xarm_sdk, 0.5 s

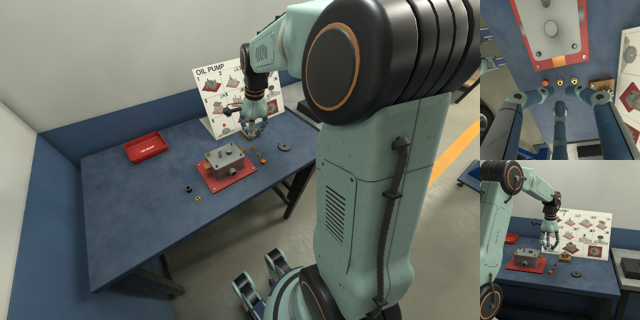R 435 -139 131, -1 -1 -100, 74 -67 0, 21, tips 0 -19 146, 16 9 146, -16 9 146. Camera 46 168 554, 55 -36 -76, -55 -84 0
arm.set_servo_cartesian([434.8, -139.1, 131.4, -180.0, 0.7, 48.1])
arm.set_gripper_position(126)
arm.move_thumb(0.0, -18.6, 146.2)
arm.move_index(15.8, 9.4, 146.3)
arm.move_middle(-16.2, 9.3, 146.3)

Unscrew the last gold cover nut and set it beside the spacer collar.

arm.set_servo_cartesian([460.5, -33.2, 173.3, -181.1, 1.4, -2.5])
arm.set_gripper_position(128)
arm.move_thumb(0.0, -18.8, 146.3)
arm.move_index(15.3, 9.2, 146.2)
arm.move_middle(-15.9, 9.4, 146.1)
